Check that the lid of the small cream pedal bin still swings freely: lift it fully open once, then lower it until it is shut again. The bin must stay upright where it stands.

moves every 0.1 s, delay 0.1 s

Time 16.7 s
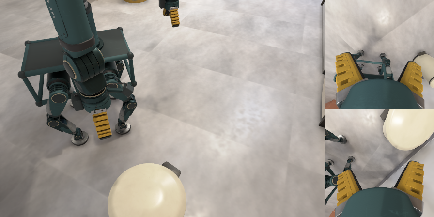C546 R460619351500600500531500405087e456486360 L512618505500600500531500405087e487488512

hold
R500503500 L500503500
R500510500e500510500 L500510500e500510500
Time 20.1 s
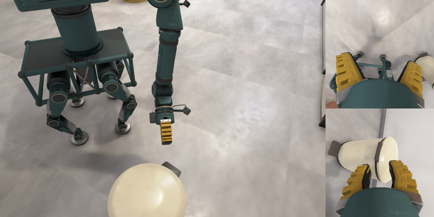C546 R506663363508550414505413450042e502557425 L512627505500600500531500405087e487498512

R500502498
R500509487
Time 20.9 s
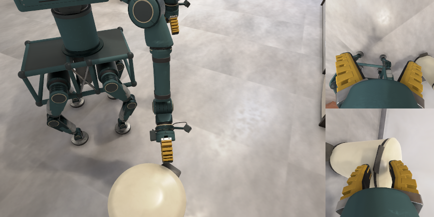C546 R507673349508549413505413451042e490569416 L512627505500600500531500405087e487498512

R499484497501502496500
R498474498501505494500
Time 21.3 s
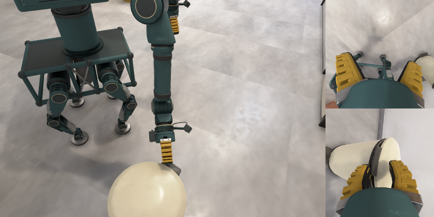C546 R506667346509550414498414450042e495562415 L512627505500600500531500405087e487498512

R490452479502512488500
R486450477503514489500
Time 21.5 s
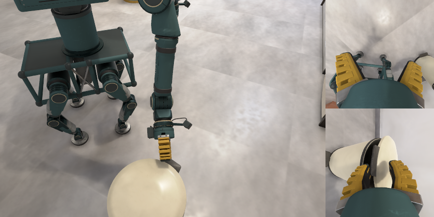C546 R505659344507550414488415449042e500554413 L513627505500600500531500405087e487498512

R483450478504514490500
R480453477505514492500
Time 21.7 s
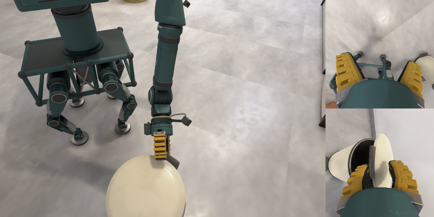C546 R502648339503552415476417449042e504543409 L513627505500600500531500405087e487498512

R477454473506515493500
R475459469507515495500
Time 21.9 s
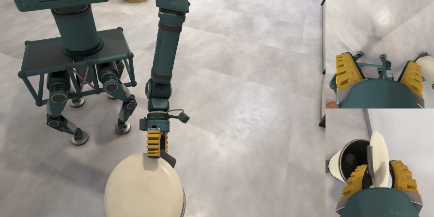C546 R498637334498555417466421449042e505531405 L513627505500600500531500405087e487498512

R473462465507514497500
R471466462508513499500
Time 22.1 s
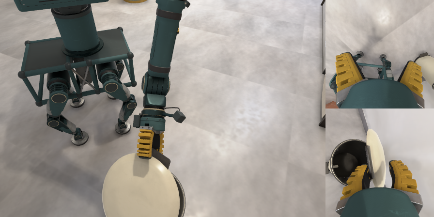C546 R493629329491560420457426449042e504521399 L513627505500600500531500405087e487498512

R472473461509511500500
R476481466508509500500
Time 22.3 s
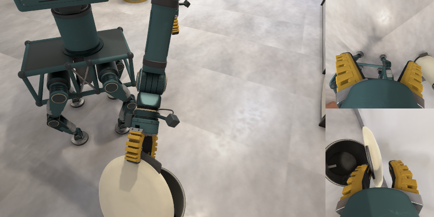C546 R487621321485565425451429449042e502513393 L512627505500600500531500405087e487498512

R481489472506506501500
R483493477505505502500
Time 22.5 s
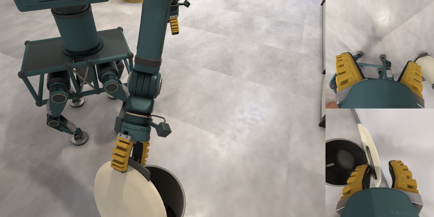C546 R482617313480569431448433448042e499510390 L512627505500600500531500405087e487498512

R483495478505504502500
R485496477505503501500
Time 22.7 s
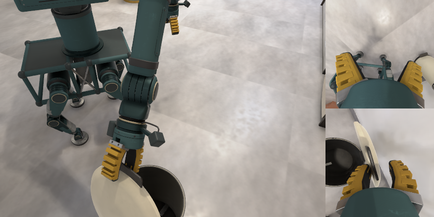C546 R478615308476572435447434447042e499512390 L512627505500600500531500405087e487498512

R486497476506502501500
R486497476506502502500
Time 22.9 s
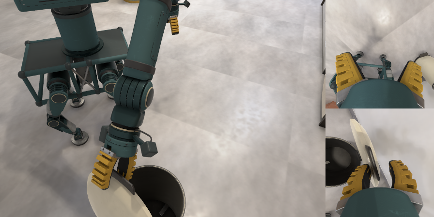C546 R474614303474574438446436446042e501520393 L512627505500600500531500405087e487498512

R483498476506503502500
R484500477506502502500e484521486
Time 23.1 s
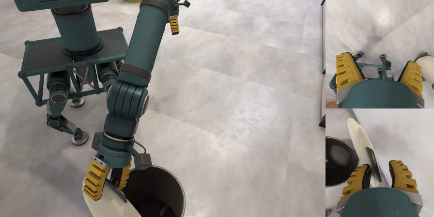C546 R471614298472577442446438443042e500527393 L513627505500600500531500405087e487498512

R485502479505501503500e483518486
R488503485504501502500
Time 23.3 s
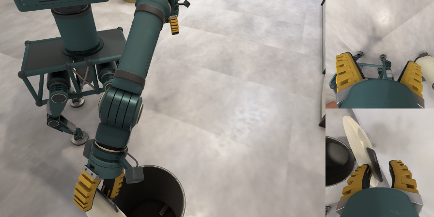C546 R468613293470579446446440441042e496531390 L513627505500600500531500405087e487498512

R492502490502501501500
R497501495501500500500
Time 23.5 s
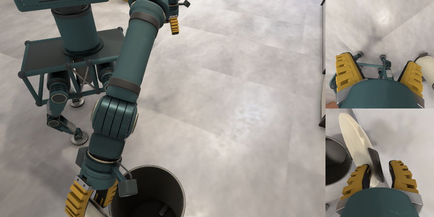C546 R465614290468580449446441440042e493534387 L513627505500600500531500405087e487498512

hold
hold
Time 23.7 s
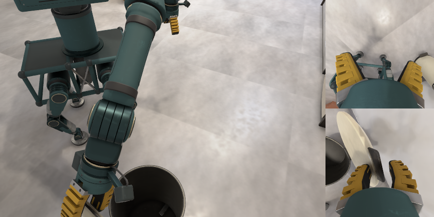C546 R464615289468581450446441439042e491534386 L512627505500600500531500405087e487498512

R501500501
R504502504
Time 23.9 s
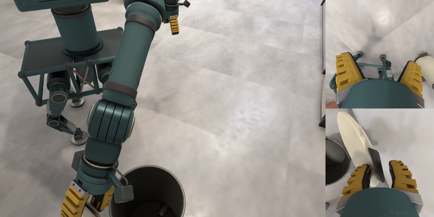C546 R464614288468581450446441439042e491534386 L512627505500600500531500405087e487498512

R509503509498499498500
R514502517496499498500
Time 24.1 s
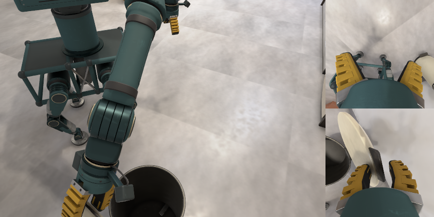C546 R465615289468581450446441439042e492534386 L512627505500600500531500405087e487498512

R516499522494499498500
R518501525493498498500
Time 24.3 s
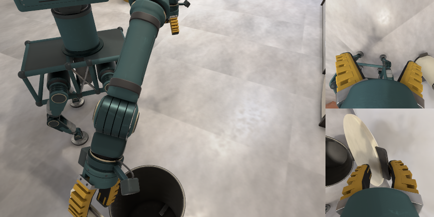C546 R468615292470580447446440441042e495532389 L512627505500600500531500405087e487498512

R516502524493497498500
R517502524493497498500e512478511
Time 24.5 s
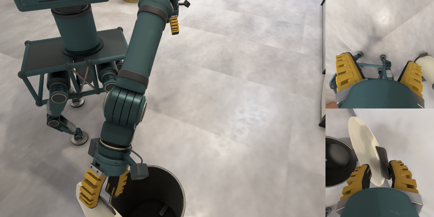C546 R471615297472577443446438443042e499529393 L513627505500600500531500405087e487498512

R509504522495499500500e501473496
R506505518496499500500e487462475
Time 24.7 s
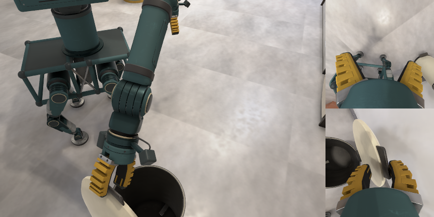C546 R475615303475574438446436445042e502524395 L512627505500600500531500405087e487498512

R510503513497498499500e483464473
R514500511497497498500
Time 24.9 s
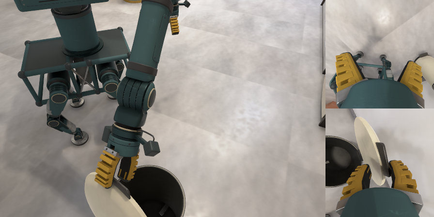C546 R476617307475572436447434447042e499516391 L513627505500600500531500405087e487498512

R511503512497497499500
R508503511497497499500
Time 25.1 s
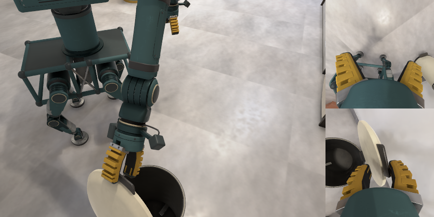C546 R480617310477571433447434447042e497511388 L512627505500600500531500405087e487498512

R508504511497498499500
R512508518496496500500
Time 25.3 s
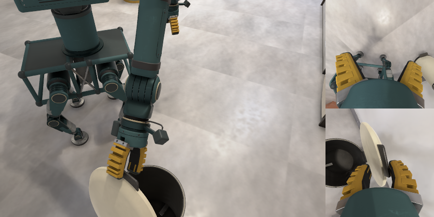C546 R481618312479570431448433447042e497511388 L512627505500600500531500405087e487498512

R520515529493492500500
R524523535492490500500
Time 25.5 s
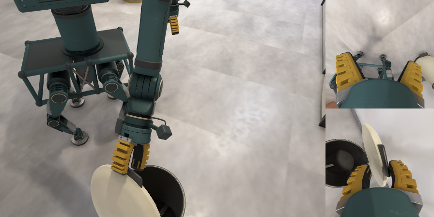C546 R484619315481568429449431448042e499511389 L512627505500600500531500405087e487498512

R524529535492489501500
R524535533492488503500
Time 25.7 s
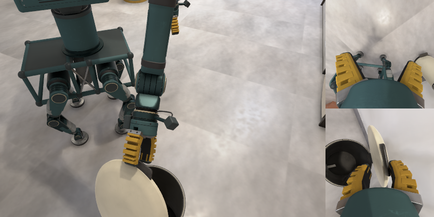C546 R489623323487563424453428449042e501515393 L512627505500600500531500405087e487498512

R523538527493487505500
R521540524494487506500
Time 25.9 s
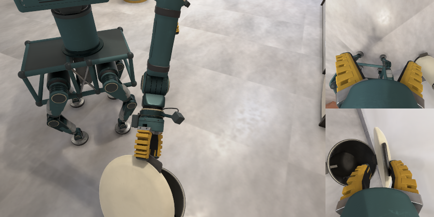C546 R494631330492558419459424449042e504523399 L512627505500600500531500405087e487498512

R519544522495487507500
R516545520496487508500
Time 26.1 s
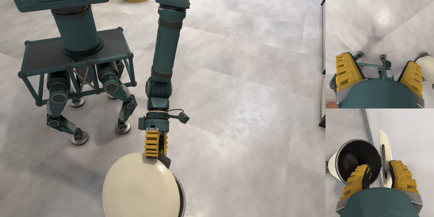C546 R499639335498554416468420449042e505534405 L512627505500600500531500405087e487498512

R515546520497487509500
R512542518497488510500
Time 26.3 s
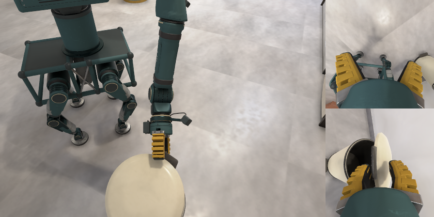C546 R503649339503552414477417449042e503544410 L512627505500600500531500405087e487498512

R508537515498490510500
R505531510499493508500
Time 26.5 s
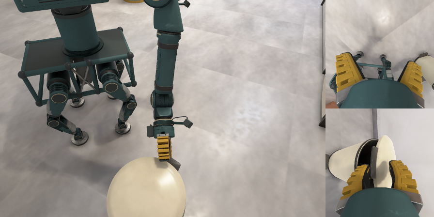C546 R505659343506550414488414450042e500554413 L512627505500600500531500405087e487498512

R503526506500494507500
R502521503500495506500
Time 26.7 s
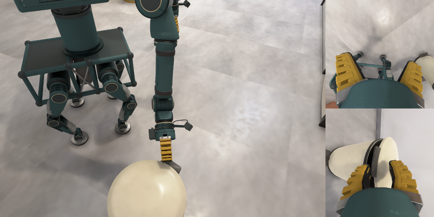C546 R506666346508549413497413450042e496561415 L512627505500600500531500405087e487498512

R501517501500497504500
R501511500500498502500
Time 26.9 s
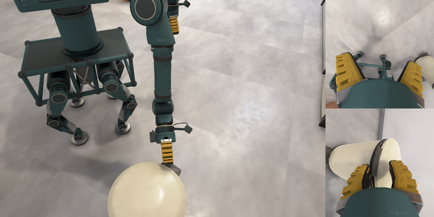C546 R507670346509550414503413450042e492566415 L512627505500600500531500405087e487498512

R500505500
hold
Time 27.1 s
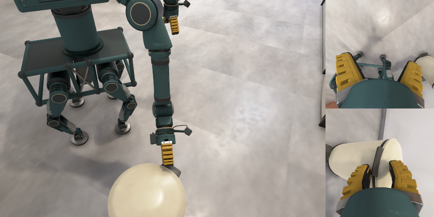C546 R507673346509550414505413450042e489569414 L512627505500600500531500405087e487498512

hold
hold
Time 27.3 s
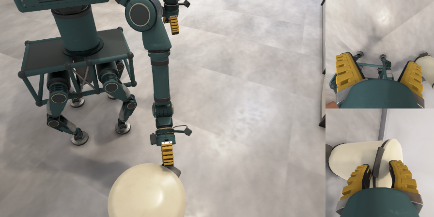C546 R507673347509550414505413450042e489570414 L513627505500600500531500405087e487498512

R499493511500500500540
R498486524500500500540
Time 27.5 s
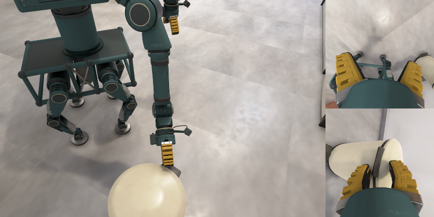C546 R507673347509550414505413450042e489570414 L512627505500600500531500405087e487498512

R498478537500500500540
R495475543500501500540
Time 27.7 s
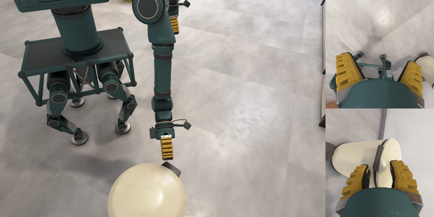C546 R506669353509550414505413450055e494566418 L513627505500600500531500405087e487498512

R495476541500501500520
R496480535
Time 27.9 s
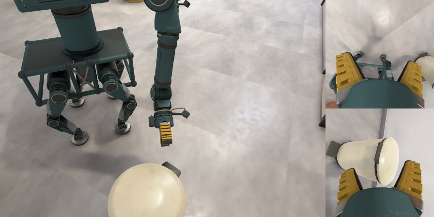C546 R505664363509550414505414450083e501559424 L512627505500600500531500405087e487498512

R498488519
R500496507
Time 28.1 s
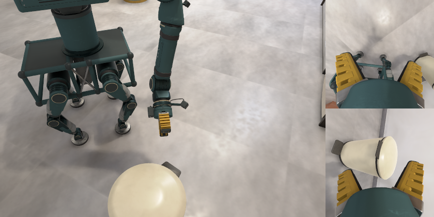C546 R505660370509550414505414450087e505554429 L512627505500600500531500405087e487498512

hold
hold
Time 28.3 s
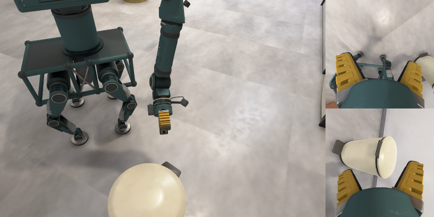C546 R505660370509550414505414450087e506553430 L512627505500600500531500405087e487498512

hold
hold
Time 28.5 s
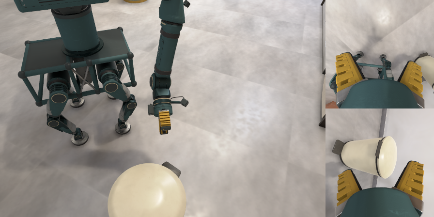C546 R505660370509550414505413450087e506553430 L512627505500600500531500405087e487498512

hold
hold
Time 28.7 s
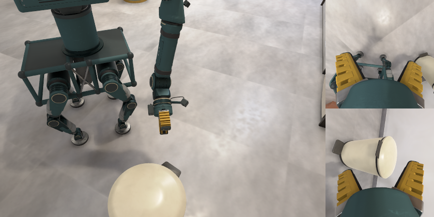C546 R505660370509550414505413450087e506553430 L512627505500600500531500405087e487498512

hold
hold
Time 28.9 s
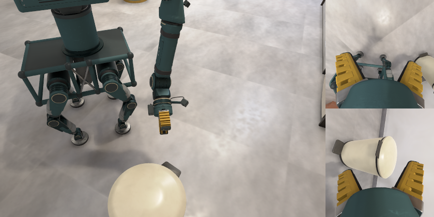C546 R505660370509550414505413450087e506553430 L512627505500600500531500405087e487498512

hold
hold
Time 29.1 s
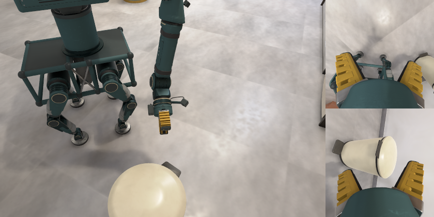C546 R505660370509550414505413450087e506553430 L512627505500600500531500405087e487498512

done
